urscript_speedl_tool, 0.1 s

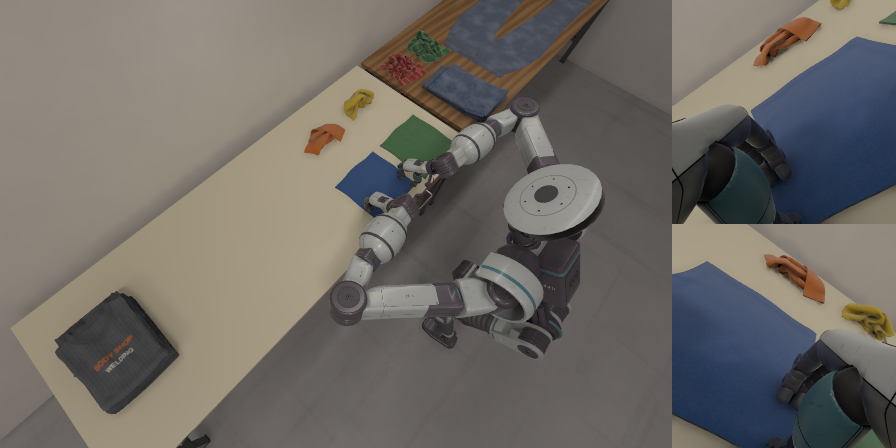R 364 1356 871, -2 100 2, -73 -3 68, 40, tips 21 29 153, 30 87 154, 6 90 154. L 215 1356 704, -2 100 1, 73 2 -68, 40, tips 21 -28 153, 30 -88 154, 6 -89 154. Base. Camera 2178, 2 90 43, 100 -2 0

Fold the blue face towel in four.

speedl(in_tool([0.002, 0.010, -0.001, 0.00, 0.00, 0.00]), a=5) # right
rq_move(199) # right
set_thumb([0.003, 0.010, 0.000]) # right
set_index([0.000, 0.000, 0.000]) # right
set_middle([0.000, -0.012, 0.004]) # right
speedl(in_tool([-0.003, -0.007, -0.002, 0.00, 0.00, 0.00]), a=5) # left
rq_move(202) # left
set_thumb([0.001, -0.015, -0.004]) # left
set_index([0.000, 0.012, -0.004]) # left
set_middle([0.000, 0.011, -0.004]) # left
set_base([0.000, 0.000, 0.00])
